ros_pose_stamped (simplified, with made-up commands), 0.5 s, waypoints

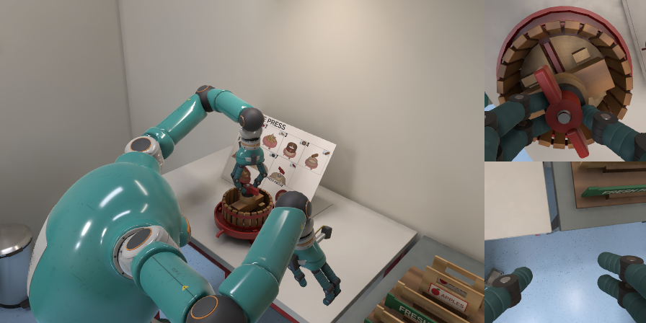R 432 -321 178, 31 -6 -95, 45 -87 20, 59, tips 0 -39 145, 12 37 146, -12 38 146. L 399 148 162, 0 0 -100, 100 5 0, 23, tips 0 21 145, 12 -20 146, -12 -18 146. Base. Camera 81 -932 882, 23 84 -49, 97 -24 4
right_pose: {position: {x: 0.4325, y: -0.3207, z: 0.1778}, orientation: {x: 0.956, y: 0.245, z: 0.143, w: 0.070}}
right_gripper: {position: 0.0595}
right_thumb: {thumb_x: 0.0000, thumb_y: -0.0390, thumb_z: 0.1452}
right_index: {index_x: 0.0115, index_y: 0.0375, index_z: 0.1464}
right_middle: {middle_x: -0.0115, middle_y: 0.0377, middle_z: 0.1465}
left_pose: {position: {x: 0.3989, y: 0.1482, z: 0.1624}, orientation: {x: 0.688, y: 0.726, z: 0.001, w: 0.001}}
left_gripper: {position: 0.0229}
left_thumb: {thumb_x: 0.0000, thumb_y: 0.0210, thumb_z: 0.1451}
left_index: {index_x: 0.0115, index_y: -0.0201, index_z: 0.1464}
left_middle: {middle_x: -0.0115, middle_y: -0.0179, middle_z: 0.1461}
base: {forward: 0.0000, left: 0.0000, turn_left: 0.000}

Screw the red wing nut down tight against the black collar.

right_pose: {position: {x: 0.4323, y: -0.3202, z: 0.1780}, orientation: {x: 0.956, y: 0.245, z: 0.143, w: 0.070}}
right_gripper: {position: 0.0599}
right_thumb: {thumb_x: 0.0000, thumb_y: -0.0392, thumb_z: 0.1453}
right_index: {index_x: 0.0115, index_y: 0.0378, index_z: 0.1465}
right_middle: {middle_x: -0.0115, middle_y: 0.0385, middle_z: 0.1465}
left_pose: {position: {x: 0.3988, y: 0.1492, z: 0.1634}, orientation: {x: 0.691, y: 0.723, z: 0.001, w: 0.000}}
left_gripper: {position: 0.0462}
left_thumb: {thumb_x: 0.0000, thumb_y: 0.0317, thumb_z: 0.1452}
left_index: {index_x: 0.0115, index_y: -0.0305, index_z: 0.1463}
left_middle: {middle_x: -0.0115, middle_y: -0.0332, middle_z: 0.1463}
base: {forward: -0.0001, left: 0.0002, turn_left: 0.000}
